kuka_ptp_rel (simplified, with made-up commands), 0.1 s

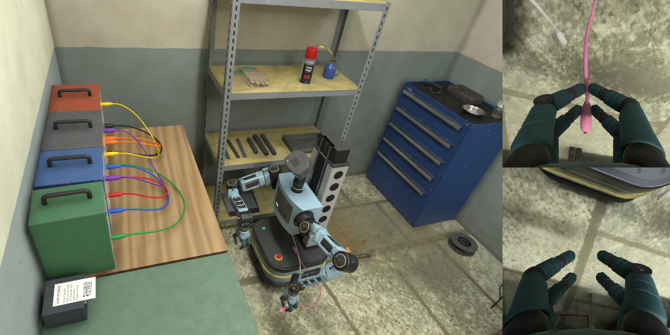R joints 73 9 -79 101 74 -101 -18, 367 49 352, 0 -1 -100, -30 96 0, 29, tips 19 -23 131, 19 23 131, -19 23 131, -19 -23 131. L joints 33 109 -91 134 55 -40 -34, 195 404 189, 1 0 -100, -24 97 0, 1, tips 19 10 129, 19 -8 130, -19 -13 131, -19 13 131. Torso joints 114. Base. Camera 966 1267 1916, -35 -72 -60, -93 34 13

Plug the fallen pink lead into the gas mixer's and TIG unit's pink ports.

R: GRIP(29.0)
L: PTP_REL {A1 -0.31, A2 1.08, A3 -1.63, A4 0.47, A5 -1.99, A6 1.42, A7 1.30}
L: GRIP(0.0)
L: SET_thumb({thumb_x 0.0, thumb_y 1.9, thumb_z 1.0})
L: SET_index({index_x 0.0, index_y -2.8, index_z 2.9})
L: SET_middle({middle_x 0.0, middle_y -2.7, middle_z 3.0})
L: SET_ring({ring_x 0.0, ring_y 2.8, ring_z 3.0})
